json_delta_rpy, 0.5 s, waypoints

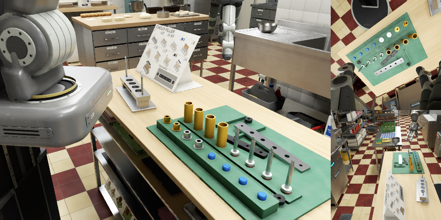R 453 261 1199, 0 0 -100, 0 100 0, 152, tips 0 -93 176, 30 125 157, 0 90 178, -30 125 157. Base. Camera 367 -538 1375, -9 90 -44, 100 10 0

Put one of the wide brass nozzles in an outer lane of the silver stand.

{"arm": {"position": {"x": -0.9, "y": 0.9, "z": -0.1}, "rotation": {"roll": 0.0, "pitch": -0.1, "yaw": 0.0}, "thumb": {"thumb_x": 0.0, "thumb_y": 0.3, "thumb_z": 0.1}, "index": {"index_x": 0.0, "index_y": 0.9, "index_z": -0.5}, "ring": {"ring_x": 0.0, "ring_y": 0.9, "ring_z": -0.5}}, "base": {"forward": 0.0, "left": 0.0, "turn_left": 17.4}}
